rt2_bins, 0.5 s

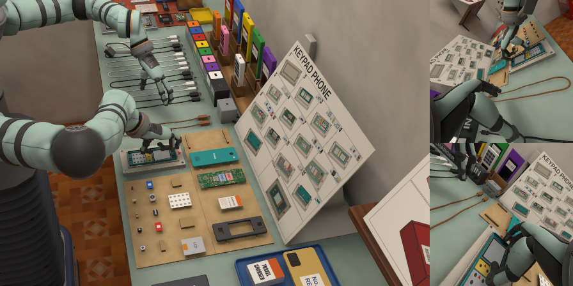R 530 -153 26, 2 7 -100, 100 -5 2, 30, tips 13 10 91, 13 69 92, 5 37 62. L 546 36 72, 0 0 -100, -57 82 0, 81, tips 13 10 103, 18 -89 104, 3 -90 105. Base. Camera 396 -1106 922, 21 71 -67, 97 -25 4

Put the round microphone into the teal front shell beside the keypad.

0 128 126 135 128 128 128 160 128 128 128 128 128 128 128 128 128 128 128 128 128 128 128 0 128 128 128 128 128 128 128 128 128 128 128 128
